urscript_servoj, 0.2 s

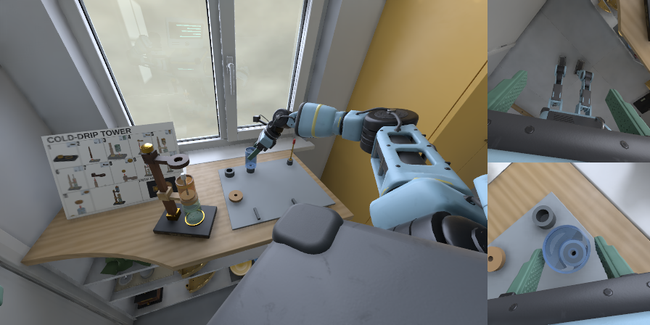R joints 135 79 -122 78 -60 50 -42, 554 -559 115, 50 28 -82, 48 -88 0, 70. L joints 130 27 -62 114 -62 115 -84, 350 105 352, 0 0 -100, 0 -100 0, 110. Torso joints 423. Base. Head -48 36. Camera 164 -65 517, 54 -60 -59, -74 -67 0
servoj([2.3557, 1.3750, -2.1290, 1.3592, -1.0540, 0.8763, -0.7321]) # right
rq_move(93) # right
servoj([2.2669, 0.4726, -1.0841, 1.9848, -1.0748, 1.9994, -1.4621]) # left
rq_move(0) # left
set_torso([0.423])
set_base([0.000, 0.000, 0.0000])
set_head([-0.8399, 0.6283])

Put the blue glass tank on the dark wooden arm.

servoj([2.3324, 1.3520, -2.1387, 1.3456, -1.0315, 0.8450, -0.7431]) # right
rq_move(107) # right
servoj([2.2688, 0.4721, -1.0834, 1.9843, -1.0734, 2.0000, -1.4611]) # left
set_base([0.000, 0.000, -0.0003])
